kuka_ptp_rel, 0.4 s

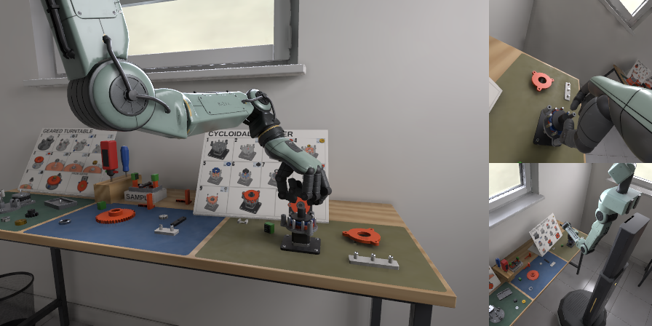R joints 14 7 88 -37 -91 84, 495 -231 884, 0 0 -100, -17 -99 0, 12, tips 22 35 129, 24 78 130, 8 53 88, -14 49 78. Torso joints 808. Base. Camera -147 -390 1096, 89 42 -17, 43 -90 -1

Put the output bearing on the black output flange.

PTP_REL {A1 -0.01, A2 0.03, A3 0.58, A4 -0.01, A5 -0.48, A6 -0.35}
GRIP(11.5)
SET_middle({middle_x 0.0, middle_y -0.8, middle_z 0.9})
SET_ring({ring_x 0.2, ring_y -0.3, ring_z 1.0})
